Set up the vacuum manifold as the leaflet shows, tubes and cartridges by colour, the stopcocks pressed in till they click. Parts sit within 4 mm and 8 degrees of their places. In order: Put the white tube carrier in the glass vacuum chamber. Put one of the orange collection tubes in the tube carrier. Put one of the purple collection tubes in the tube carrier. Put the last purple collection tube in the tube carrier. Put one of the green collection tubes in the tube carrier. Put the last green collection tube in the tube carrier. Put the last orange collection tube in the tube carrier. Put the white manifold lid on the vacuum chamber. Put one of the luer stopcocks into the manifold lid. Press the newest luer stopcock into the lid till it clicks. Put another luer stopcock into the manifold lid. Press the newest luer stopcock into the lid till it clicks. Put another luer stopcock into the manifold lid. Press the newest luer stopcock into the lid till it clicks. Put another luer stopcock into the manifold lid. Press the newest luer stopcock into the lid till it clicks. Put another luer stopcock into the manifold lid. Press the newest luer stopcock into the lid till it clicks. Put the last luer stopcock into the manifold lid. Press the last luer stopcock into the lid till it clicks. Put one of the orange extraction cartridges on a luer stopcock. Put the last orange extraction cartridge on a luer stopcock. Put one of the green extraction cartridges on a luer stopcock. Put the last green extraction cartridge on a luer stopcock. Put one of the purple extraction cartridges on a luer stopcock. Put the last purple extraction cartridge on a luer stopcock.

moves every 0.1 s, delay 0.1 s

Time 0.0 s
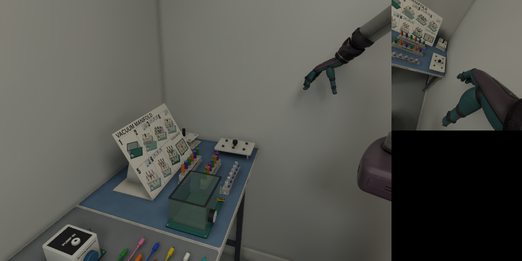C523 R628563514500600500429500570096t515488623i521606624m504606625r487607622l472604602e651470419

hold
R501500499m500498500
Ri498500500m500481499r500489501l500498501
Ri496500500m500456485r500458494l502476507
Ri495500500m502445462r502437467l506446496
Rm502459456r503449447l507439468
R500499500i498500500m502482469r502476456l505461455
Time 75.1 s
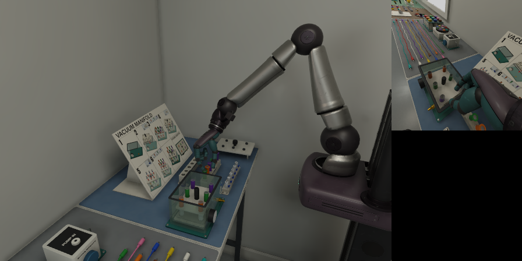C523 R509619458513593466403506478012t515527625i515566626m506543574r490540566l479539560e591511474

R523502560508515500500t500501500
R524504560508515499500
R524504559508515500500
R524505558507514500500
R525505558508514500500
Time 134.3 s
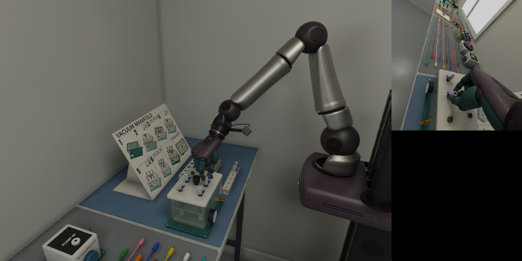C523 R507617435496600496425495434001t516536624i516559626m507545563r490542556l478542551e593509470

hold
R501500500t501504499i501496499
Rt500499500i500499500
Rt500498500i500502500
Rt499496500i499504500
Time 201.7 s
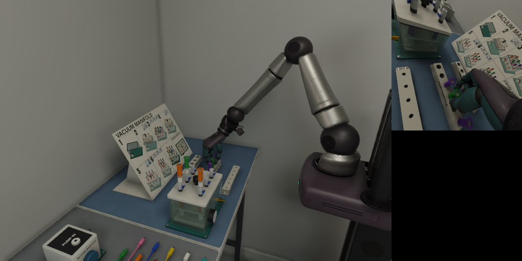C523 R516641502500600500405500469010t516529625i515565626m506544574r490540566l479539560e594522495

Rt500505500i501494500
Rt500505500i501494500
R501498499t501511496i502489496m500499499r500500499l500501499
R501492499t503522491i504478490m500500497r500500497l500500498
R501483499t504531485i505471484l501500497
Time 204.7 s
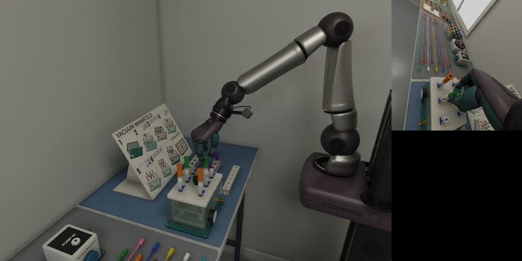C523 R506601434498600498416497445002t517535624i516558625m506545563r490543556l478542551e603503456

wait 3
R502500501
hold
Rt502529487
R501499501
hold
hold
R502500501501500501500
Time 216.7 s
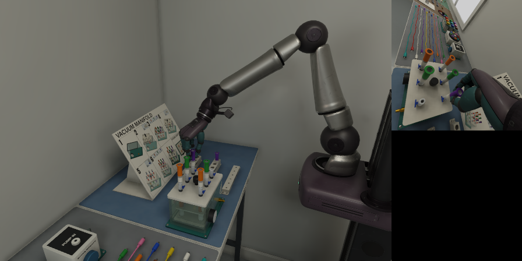C523 R495607454497600498416497445002t516534624i516557625m507545563r490543556l478542551e591508467

hold
hold
R502500501t501516495i503484494
Rt499500500i500500501
Rt499498500i500502500
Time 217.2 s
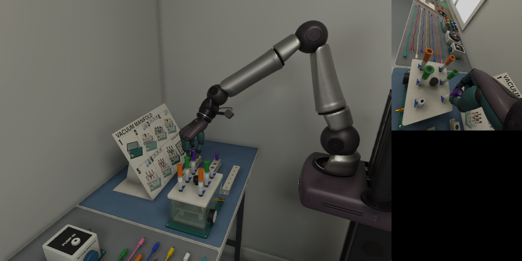C523 R495607454497600498416497445003t518533624i516557626m507545563r490543556l478542551e591509467

Rt499496500i499504500
Rt499490500i499511499m500500502r500499502l500499501
R501498501t499491500i499513499m500499506r500497503l500500503
R501491500t499495500i500508499m500499504r500498506l500499503
R501482500t499500500i500502500m500499507r500499504l501498506
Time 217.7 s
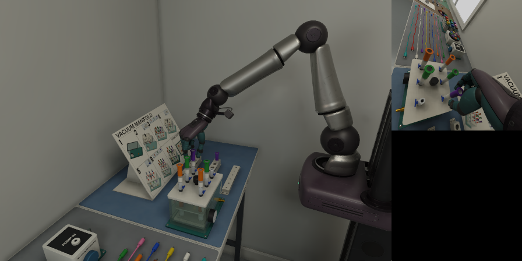C523 R495608454498600498416497445018t516523625i515569625m507544567r490541558l478541553e591509467

R502470501m500500505
R503462503m499500505r500500502l500500503
R508464512l500500502
R514473522r500500502
R521488536501500499500m500500501r500500502
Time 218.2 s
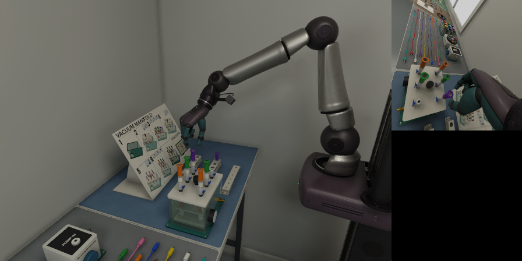C523 R496594456497600498416497445017t516524625i515570625m506544573r490541563l478540558e597506463

R526501546r500500502e510498501
R528511552r500500502
R528516553500500499500
R526520553
R525523554501500499500
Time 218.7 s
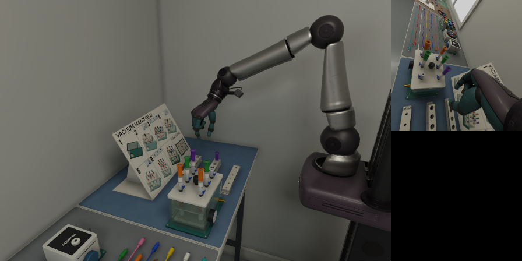C523 R507597477498600499416498445017t516524625i515570626m506544574r490540565l478539559e601505464

R524524554501500499500
R523525553
R522527553
R521529552
R519532550
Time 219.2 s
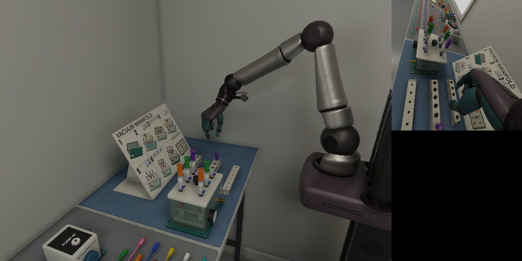C523 R517608501499600500416499445017t516524625i515570626m506544574r490540566l478539559e600509475

R516537547
R512544537
R508551525
R504552512
R502549505
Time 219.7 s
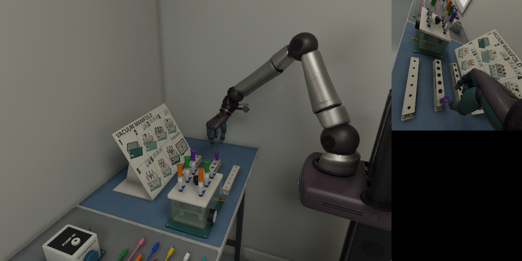C523 R522627518500600500416499445017t515524625i515570626m506544574r490540566l478539559e596518491

R501538501
R501527499
R501514499
hold
hold
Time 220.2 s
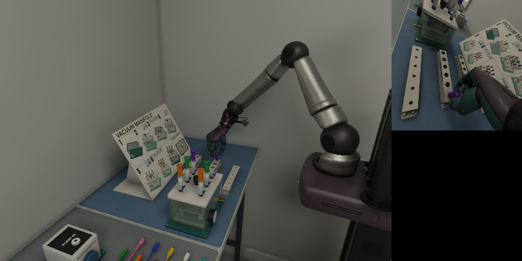C523 R522641519500600500416500445017t515524625i515570626m506544574r490540566l478539559e593526500

R500499499
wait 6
R501499499
hold
hold
R501500498t500505500i500495500
R501501498
Rt500505500i500494500
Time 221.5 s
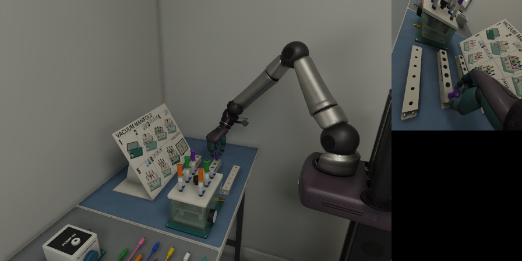C523 R522641518500600500416500445014t516526625i515568626m506544574r490540566l478539559e593526500

Rt499505500i500494500
Rt499504500i500494500
Rt499505500i500494500
Rt500505500i501494500
R501498499t501505498i501494498
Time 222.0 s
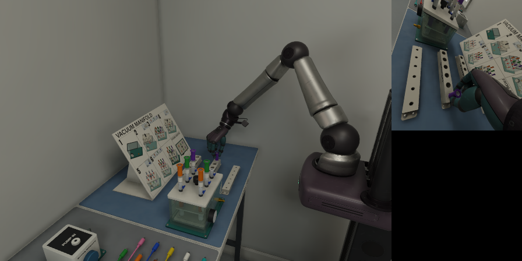C523 R522641518499600500416500445004t515532625i515560626m506544574r490540566l478539559e593526500

R501492499t502517494i503483493m500500498r500500498l501500499
R500482499t503527488i505473487m500500497r500500497l501500497
R500467499t504530486i506472485
R500454498t504530486i506471485m500500497r500500497
R499446490t504529487m500500497r500500497l500500498
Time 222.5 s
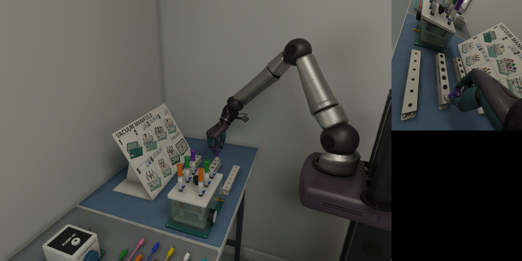C523 R522634518499600500416500445001t515535624i516558625m506544571r491540563l479539556e594523498

R497443480m500500497l500500498e509473462
R494448466m500500497r499500497l500501498
R492456455
R491466446499500500500m500500497r500501497l500501498
R491473442
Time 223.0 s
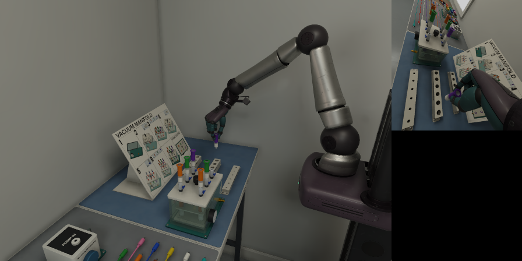C523 R520612505499600500416500445001t515534624i516557625m506544567r490540559l479540554e599512481

R491479439499500501500m500500497r500501498l500501498
R490483438
R491486437499500501500
R492487436499500501500m500501498r500501499l500501499
R493488436
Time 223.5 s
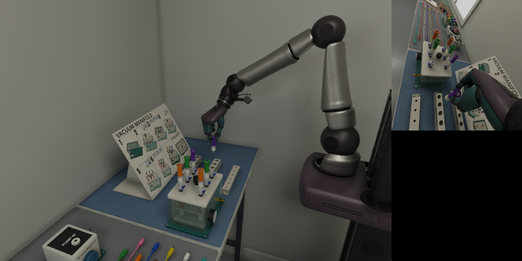C523 R515603478499600499416498446001t515534624i516557625m506544564r490541557l478541552e604505466

R493489436499500501500
R494491441
R496494447
R498499460
R499503473
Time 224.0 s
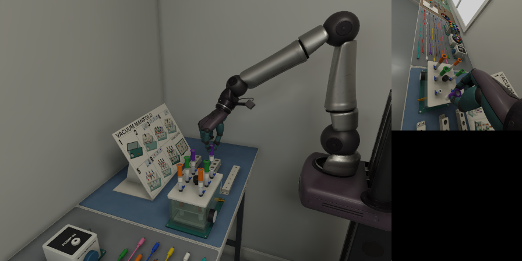C523 R512600452498600499416497445002t515534624i516557625m506545563r490542556l478542551e608503456

R500503487
hold
hold
R502500500
hold
hold
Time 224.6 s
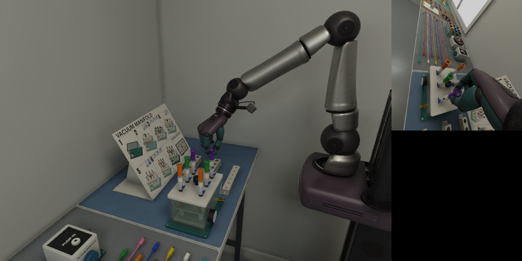C523 R511601446498600498416497445002t515534624i516557625m506545563r490542556l478542551e608502455

hold
R501499501
hold
hold
R501499502
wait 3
R503500500499500501500
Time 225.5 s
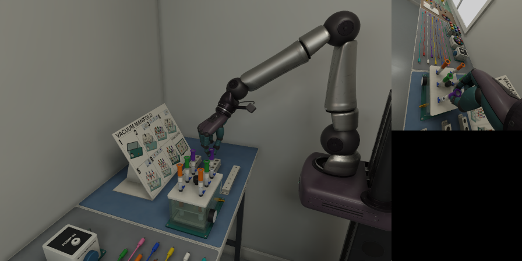C523 R511601447498600498416497445002t515534624i516557625m506545563r490542556l478542551e607502455

R504501500
R504503500499500501500
R502504501
R501505501
R501505501
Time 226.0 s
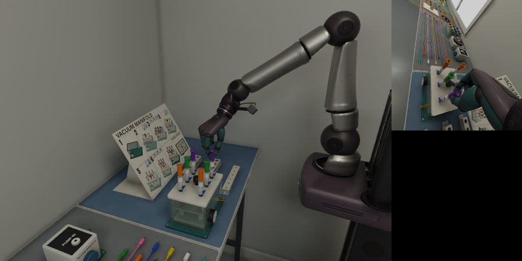C523 R512602447497600497416496446002t515534624i516557625m506545563r490542556l478542551e608502455

R501504500
hold
hold
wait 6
R502500500
hold
